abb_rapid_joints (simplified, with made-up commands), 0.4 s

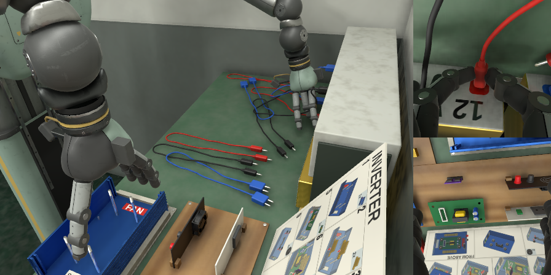R joints 123 50 -124 116 -74 15 62, 471 -281 217, 0 0 -100, 0 100 0, 126, tips 0 -75 145, 23 74 147, 0 74 147, -23 74 147. L joints 77 52 -96 75 -53 -7 21, 656 381 38, 33 -6 -94, 2 100 -6, 6, tips 0 11 143, 23 -78 145, 0 -13 146, -23 -78 145. Torso joints 779. Base. Camera 759 -523 567, -38 73 -57, 91 42 -7
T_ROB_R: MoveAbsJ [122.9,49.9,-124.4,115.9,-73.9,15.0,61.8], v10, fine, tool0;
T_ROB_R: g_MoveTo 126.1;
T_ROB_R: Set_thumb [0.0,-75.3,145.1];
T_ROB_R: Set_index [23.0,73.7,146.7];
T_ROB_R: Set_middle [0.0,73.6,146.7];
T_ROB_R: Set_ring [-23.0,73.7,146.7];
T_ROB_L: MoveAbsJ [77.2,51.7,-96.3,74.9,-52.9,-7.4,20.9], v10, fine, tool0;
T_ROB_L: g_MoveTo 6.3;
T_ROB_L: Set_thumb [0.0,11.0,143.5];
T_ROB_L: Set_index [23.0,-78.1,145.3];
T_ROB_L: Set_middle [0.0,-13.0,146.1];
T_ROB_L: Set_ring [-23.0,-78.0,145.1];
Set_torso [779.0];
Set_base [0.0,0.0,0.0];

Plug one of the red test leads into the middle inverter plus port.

T_ROB_R: MoveAbsJ [122.7,49.6,-124.4,115.1,-73.8,15.2,61.4], v10, fine, tool0;
T_ROB_L: MoveAbsJ [77.3,48.7,-95.9,71.1,-52.8,-7.6,22.4], v40, fine, tool0;
T_ROB_L: g_MoveTo 0.0;
T_ROB_L: Set_thumb [0.0,-20.1,123.8];
T_ROB_L: Set_index [23.0,-77.7,145.4];
T_ROB_L: Set_middle [0.0,34.4,109.3];
T_ROB_L: Set_ring [-23.0,-77.2,145.5];
